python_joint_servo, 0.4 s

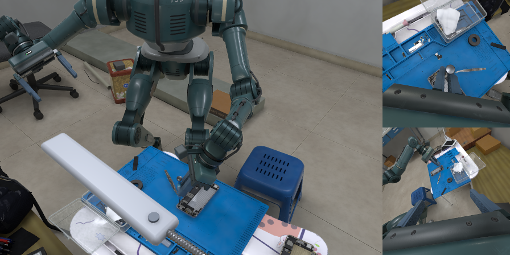R joints 21 51 3 117 -84 84 -13, 435 -238 756, 34 72 -60, 78 -57 -24, 110. L joints 48 16 -23 63 55 -90 -60, 599 152 563, 12 -48 -87, -97 -24 0, 9. Torso joints 100. Camera 1133 235 1196, -78 -9 -61, -13 99 2
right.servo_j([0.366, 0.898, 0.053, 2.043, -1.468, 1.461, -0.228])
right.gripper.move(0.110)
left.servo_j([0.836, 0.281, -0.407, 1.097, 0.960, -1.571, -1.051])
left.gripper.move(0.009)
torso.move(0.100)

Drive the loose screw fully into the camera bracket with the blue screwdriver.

left.servo_j([0.967, 0.243, -0.460, 0.853, 1.029, -1.635, -1.397])
left.gripper.move(0.000)
